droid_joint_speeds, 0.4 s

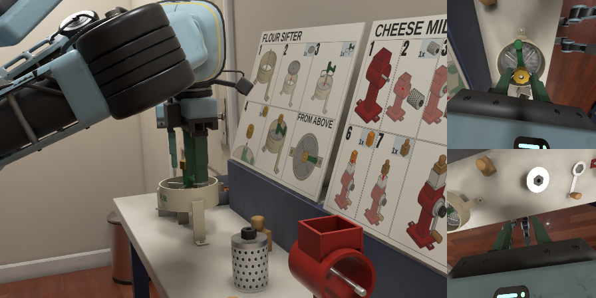R joints 146 40 -98 110 -67 91 -110, 451 -164 187, 0 1 -100, -2 -100 -1, 42. L joints 152 19 -115 94 -59 77 141, 500 72 155, 0 0 -100, -97 23 0, 39. Torso joints 382. Base. Camera 207 -1016 388, 32 93 -19, 94 -33 -5

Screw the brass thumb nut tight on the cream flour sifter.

[0.00, 0.00, 0.00, 0.00, 0.00, 0.00, 0.00, 0.61, 0.01, 0.00, 0.00, 0.01, 0.00, 0.00, 0.02, 1.00, 0.000, 0.000, 0.000, 0.000]
